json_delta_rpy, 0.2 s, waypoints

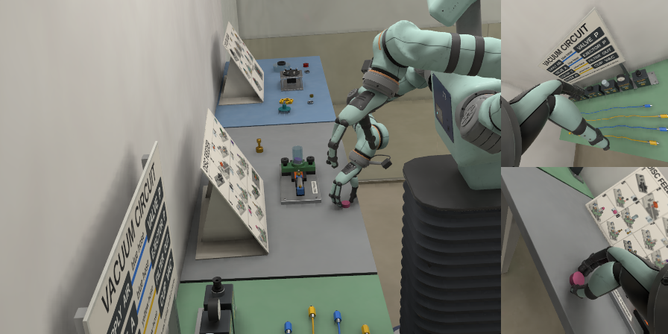R 350 -63 17, 0 0 -100, 92 39 0, 26, tips 12 21 105, 20 60 106, 6 59 105. L 401 521 441, 0 0 -100, -82 -57 0, 81, tips 13 10 103, 18 -89 104, 3 -90 105. Base. Camera 530 1565 922, 5 -90 -43, -100 -2 -7

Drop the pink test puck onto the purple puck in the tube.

{"right": {"position": {"x": 0.1, "y": 0.7, "z": 0.1}, "rotation": {"roll": 0.1, "pitch": -0.1, "yaw": -0.5}, "grip": 0.21, "thumb": {"thumb_x": 0.0, "thumb_y": 5.0, "thumb_z": 0.0}, "index": {"index_x": 0.0, "index_y": -6.0, "index_z": 0.0}, "middle": {"middle_x": 0.0, "middle_y": -5.0, "middle_z": 0.0}}, "left": {"position": {"x": 0.0, "y": -0.5, "z": 0.3}, "rotation": {"roll": 0.1, "pitch": -0.1, "yaw": -0.2}, "thumb": {"thumb_x": -0.1, "thumb_y": 0.0, "thumb_z": 0.0}}, "base": {"forward": 0.1, "left": 0.0, "turn_left": 0.0}}
